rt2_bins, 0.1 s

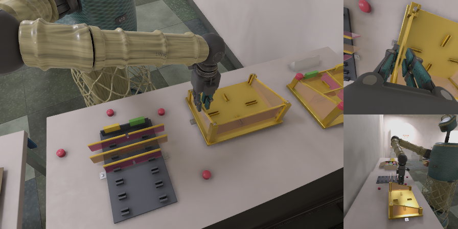R 694 -59 114, 1 -2 -100, 50 86 -1, 19. Base. Camera 953 -491 736, -40 42 -82, 74 68 -1

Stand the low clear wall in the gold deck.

0 125 119 136 128 129 116 203 128 128 128
